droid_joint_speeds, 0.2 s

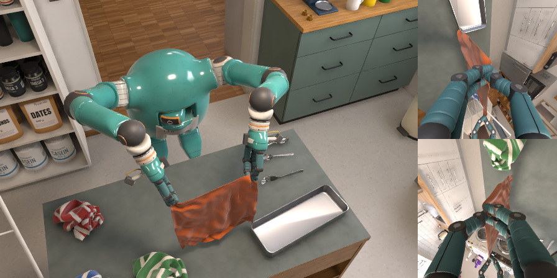R joints 152 58 -105 61 -58 72 29, 681 -156 1181, 47 26 -85, -88 1 -48, 0, tips 0 -1 145, 12 0 145, -12 0 146. L joints 136 51 -69 59 -85 86 38, 682 98 1184, 47 -26 -85, 87 -1 49, 0, tips 0 1 143, 12 1 146, -12 -2 147. Torso joints 387. Base. Camera 1252 -234 2101, -62 21 -76, 33 94 -1

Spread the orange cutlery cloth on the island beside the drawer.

[0.02, 0.13, -0.07, 0.37, -0.14, -0.18, 0.22, 1.00, 0.000, 0.000, 0.000, 0.000, 0.000, 0.000, 0.000, 0.000, 0.000, -0.09, 0.12, -0.02, 0.34, -0.07, -0.10, 0.22, 1.00, 0.000, 0.000, 0.000, 0.000, 0.000, 0.000, 0.000, 0.000, 0.000, 0.000, 0.000, 0.000, 0.00]
